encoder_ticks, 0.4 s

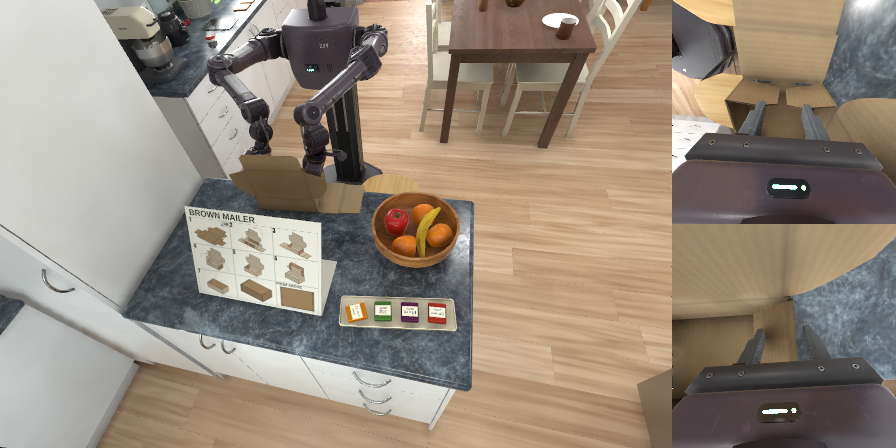R joints 99 21 -103 73 -67 -15 -42, 680 -112 964, 50 -5 -86, 4 -100 8, 54. L joints 106 6 -120 44 -73 39 42, 649 92 983, 1 -18 -98, 100 2 1, 52. Torso joints 707. Base. Camera 1482 476 1885, -57 -23 -79, -22 97 -13
3175,2289,873,2882,1290,1879,1568,54,3252,2120,681,2554,1218,2487,2529,52,707,0,0,2048

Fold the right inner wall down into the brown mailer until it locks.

3162,2279,849,2870,1294,1855,1556,14,3244,2113,674,2544,1219,2492,2525,52,706,0,0,2048
